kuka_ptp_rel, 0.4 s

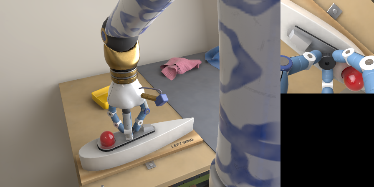R joints 6 3 13 124 -1 54 -92, 393 42 926, 1 0 -100, -17 99 0, 19, tips 0 -18 146, 15 9 146, -15 9 146. Torso joints 444. Base. Camera -39 167 1306, 80 -30 -52, -38 -92 -5

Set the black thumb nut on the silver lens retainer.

PTP_REL {A1 -2.01, A2 -0.06, A3 -1.74, A4 0.07, A5 -0.39, A6 -0.11, A7 49.89}
GRIP(5.0)
SET_middle({middle_x -1.6, middle_y -0.1, middle_z 1.1})
